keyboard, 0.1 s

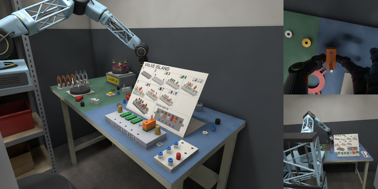R 50 390 1179, 17 98 12, 73 -5 -68, 19, tips 0 -23 175, 30 111 168, 0 19 178, -30 111 168. Base. Camera 443, 0 35 94, 100 0 0

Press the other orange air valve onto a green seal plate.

> a25 r8 s8 k1 q6 x15 index 0 -2 2 ring 0 -2 2
